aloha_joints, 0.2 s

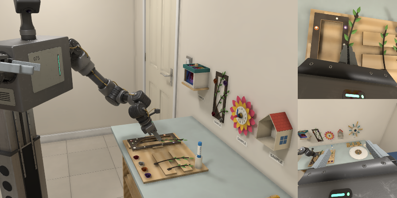R joints 0 74 61 135 -66 13 -76, 420 -404 605, 84 52 -19, 54 -83 15, 110. L joints 26 31 -31 98 -68 -80 -52, 554 325 67, 49 28 -82, 50 -87 0, 3. Torso joints 867. Base. Camera 951 -980 770, -31 89 -33, 94 33 0
[0.456, 0.535, -0.549, 1.704, -1.192, -1.390, -0.913, 0.03, 0.008, 1.297, 1.066, 2.365, -1.148, 0.229, -1.326, 1.00, 0.867, 0.000, 0.000, 0.000]

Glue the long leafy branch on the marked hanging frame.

[0.404, 0.738, -0.630, 1.822, -1.042, -1.228, -0.990, 0.00, 0.007, 1.296, 1.066, 2.365, -1.150, 0.228, -1.327, 1.00, 0.867, 0.000, 0.000, 0.000]
